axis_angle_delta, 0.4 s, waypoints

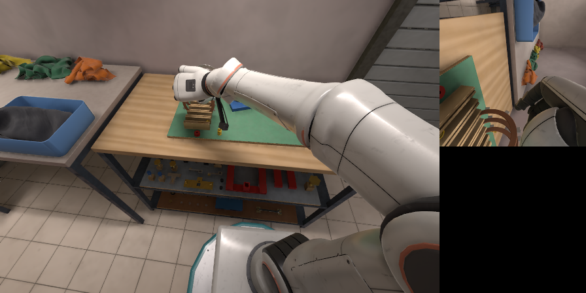R 580 306 907, 78 1 -62, -1 100 0, 97, tips 21 -16 175, 22 144 178, 9 62 105, -14 57 93, -30 55 84. Base. Head 5 52. Camera 16 164 1313, 62 6 -78, 9 -100 0

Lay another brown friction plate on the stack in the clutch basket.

position: 1.9 0.2 -4.7; rotation: -0.05 -1.00 0.00 0.4; thumb: 0.0 0.0 0.0; index: 0.0 0.5 -0.2; middle: 0.0 0.0 0.0; ring: 0.0 0.0 0.0; little: 0.0 0.1 -0.1
base: 0.0 0.0 0.0
